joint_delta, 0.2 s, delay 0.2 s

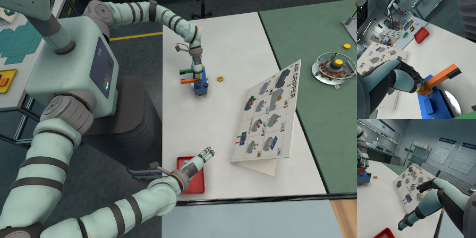R joints 109 105 -141 123 -137 -17 -107, 385 -309 1087, 15 51 -85, 88 32 34, 81, tips 13 -10 103, 18 89 104, 3 90 105. L joints 44 53 -49 106 103 -69 -10, 417 125 987, 0 -1 -100, -20 98 -1, 0, tips 21 -38 101, 18 -47 104, 4 -54 106. Torso joints 359. Base. Camera 386 -480 1714, -9 46 -88, 99 -3 -12

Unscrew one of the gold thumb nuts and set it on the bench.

R499499501499502500499500 L501500501493501498494537t492525503i499483501m500489499 B500500500
